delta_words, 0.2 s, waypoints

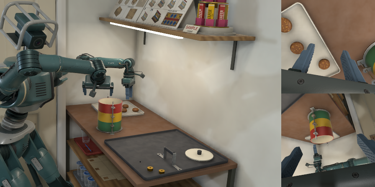R -178 435 1622, -5 70 71, -100 0 -8, 110. L -40 586 2133, 5 100 -7, -28 -5 -96, 53. Base. Camera 725, 1 26 97, 100 -5 0

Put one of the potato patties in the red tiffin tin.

R right 0 L right 16 down 19 away 49 tipaway 1 ccw 7 tipleft 1 B500500500
